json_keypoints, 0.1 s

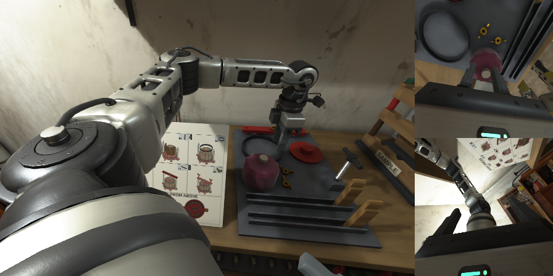R 168 60 273, -25 96 11, -50 -3 -86, 110. L 507 308 176, 0 -1 -100, -57 -82 1, 36. Base. Head 57 38. Camera 87 73 523, 43 66 -61, 84 -54 0
{"right": {"points": [198.2, -55.1, 260.5, 201.2, 62.6, 329.6, 135.6, 58.3, 217.4]}, "left": {"points": [507.0, 308.5, 295.6, 490.9, 284.7, 175.7, 522.7, 330.8, 175.4]}, "base": [0.0, 0.0, 0.000], "head": [0.999, 0.661]}

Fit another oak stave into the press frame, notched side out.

{"right": {"points": [198.2, -55.2, 260.4, 201.2, 62.4, 329.5, 135.6, 58.2, 217.4]}, "left": {"points": [525.1, 246.4, 293.0, 508.6, 223.0, 173.1, 541.1, 268.6, 172.8]}}
